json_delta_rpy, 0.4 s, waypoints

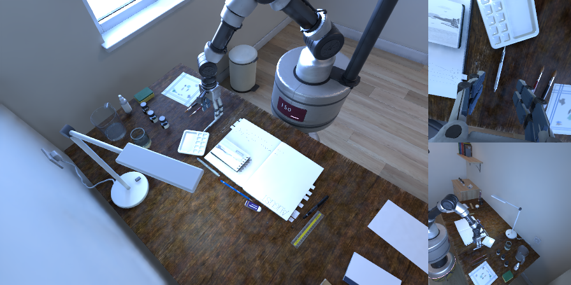R 403 -274 92, 3 0 -100, -1 -100 0, 68. Camera 884 284 948, -34 -42 -84, -67 74 -10

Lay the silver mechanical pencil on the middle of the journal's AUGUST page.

{"arm": {"position": {"x": 13.3, "y": 1.8, "z": -38.0}, "rotation": {"roll": 0.1, "pitch": -0.1, "yaw": 0.6}, "grip": 0.26}}
